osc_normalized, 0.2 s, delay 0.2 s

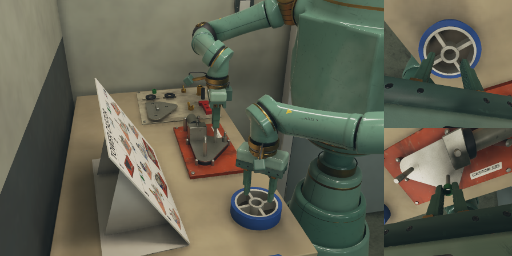R 383 -171 94, 0 0 -100, -45 -89 0, 17. L 449 133 56, 0 1 -100, 54 -84 -1, 49. Base. Camera 938 689 625, -42 -77 -47, -88 48 0

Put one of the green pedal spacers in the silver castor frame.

[0.002, -0.002, -0.022, -0.001, 0.002, 0.092, 1.00, 0.000, 0.000, 0.000, 0.000, 0.000, 0.000, 0.11, 0.000, 0.000, 0.000]
